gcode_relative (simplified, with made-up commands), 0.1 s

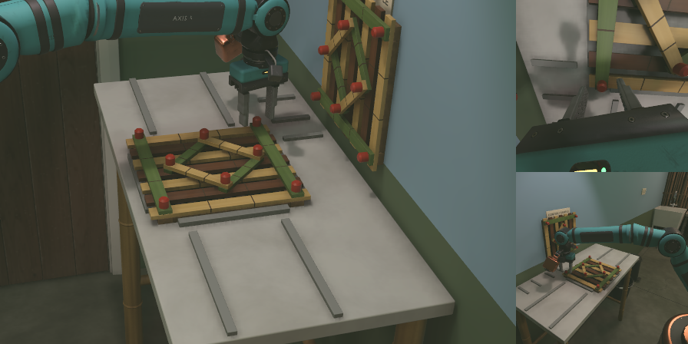R 984 -13 49, 0 1 -100, -100 4 0, 52. Camera 56 -1249 853, 52 68 -52, 81 -58 4

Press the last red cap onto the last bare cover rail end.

G91 G1 X0.0 Y0.0 Z0.0 A0.0 B0.0 C0.0 S59.6
